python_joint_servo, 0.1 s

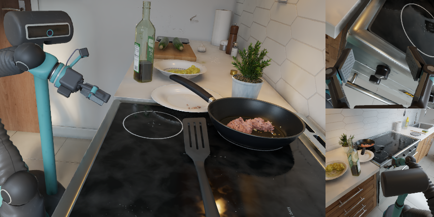R joints -19 -36 108 33 57 -70, 320 200 927, 55 67 -50, 82 -32 47, 80. Torso joints 67. Camera 984 -213 1250, -65 65 -40, 68 73 8
arm.servo_j([-0.324, -0.633, 1.889, 0.582, 0.995, -1.224])
arm.gripper.move(0.080)
torso.move(0.067)

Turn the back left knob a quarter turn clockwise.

arm.servo_j([-0.103, -0.650, 1.979, 0.719, 0.968, -1.475])
arm.gripper.move(0.076)
